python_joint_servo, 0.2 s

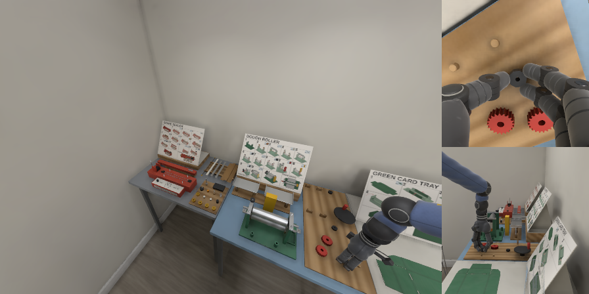R joints 93 56 -122 114 -62 -10 -4, 618 -371 33, 0 1 -100, -86 52 0, 15, tips 0 -19 176, 15 20 178, -15 17 178. Torso joints 794. Base. Camera 137 29 829, 75 35 -56, 42 -91 -1
arm.servo_j([1.618, 0.982, -2.122, 1.990, -1.083, -0.179, -0.070])
arm.gripper.move(0.015)
arm.move_thumb(0.000, -0.019, 0.176)
arm.move_index(0.015, 0.020, 0.178)
arm.move_middle(-0.015, 0.017, 0.178)
torso.move(0.794)
base.move(0.000, 0.000, 0.000)

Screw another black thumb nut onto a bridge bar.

arm.servo_j([1.643, 0.992, -2.109, 2.009, -1.113, -0.163, -0.057])
arm.gripper.move(0.000)
arm.move_thumb(0.000, -0.011, 0.174)
arm.move_index(0.015, 0.013, 0.176)
arm.move_middle(-0.015, 0.012, 0.176)
